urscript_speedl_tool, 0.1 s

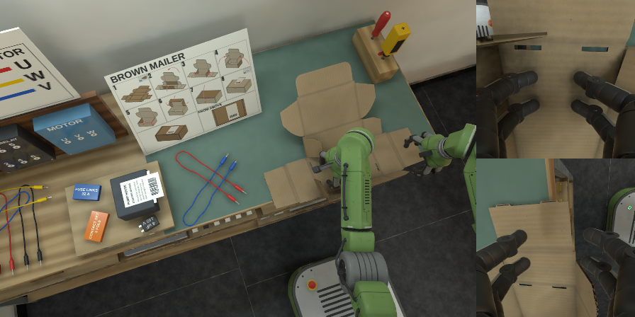R 562 1041 345, -5 98 18, 23 19 -95, 62, tips 18 -39 147, 18 39 147, -18 39 147, -18 -40 146. L 298 1077 303, 0 100 1, -31 -1 95, 38, tips 19 26 145, 18 -27 144, -18 -26 144, -18 27 144. Base. Camera 1092, 0 95 31, 100 0 0

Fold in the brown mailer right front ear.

speedl(in_tool([-0.005, 0.174, -0.011, 0.47, 0.04, 0.13]), a=5) # right
rq_move(130) # right
set_thumb([0.000, 0.000, 0.000]) # right
set_index([0.000, 0.000, 0.000]) # right
set_middle([0.000, 0.000, 0.000]) # right
set_ring([0.000, 0.000, 0.000]) # right
speedl(in_tool([0.002, -0.003, -0.002, 0.00, 0.00, 0.00]), a=5) # left
rq_move(156) # left
set_thumb([0.000, 0.000, 0.000]) # left
set_index([0.000, -0.010, -0.001]) # left
set_middle([0.000, -0.010, 0.000]) # left
set_ring([0.000, 0.011, 0.000]) # left
set_base([0.000, 0.000, 0.00])
